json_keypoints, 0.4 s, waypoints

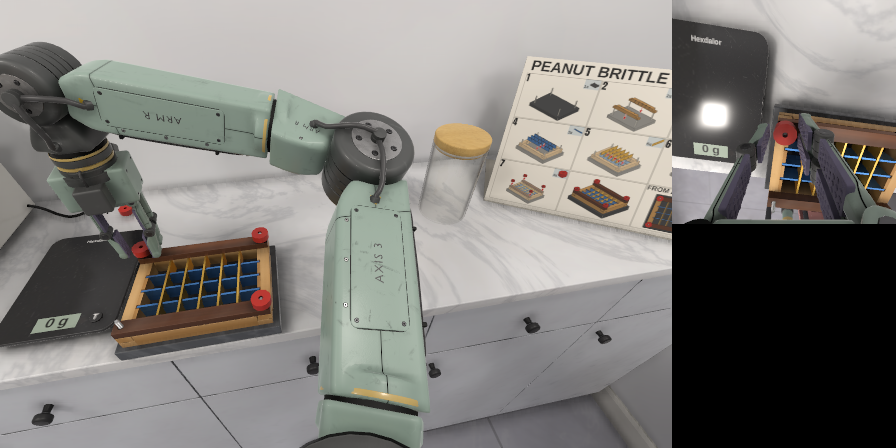R 535 376 85, 0 0 -100, 45 -89 0, 34. Base. Head 9 43. Camera 239 13 449, 73 11 -68, 15 -99 0
{"arm": {"points": [535.4, 376.0, 205.5, 522.8, 400.6, 85.6, 547.3, 352.0, 85.4]}, "base": [0.0, 0.0, 0.000], "head": [0.149, 0.746]}

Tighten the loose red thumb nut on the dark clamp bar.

{"arm": {"points": [535.2, 375.4, 205.6, 507.9, 380.4, 85.7, 561.4, 370.1, 85.5]}, "base": [0.1, 0.1, -0.001]}
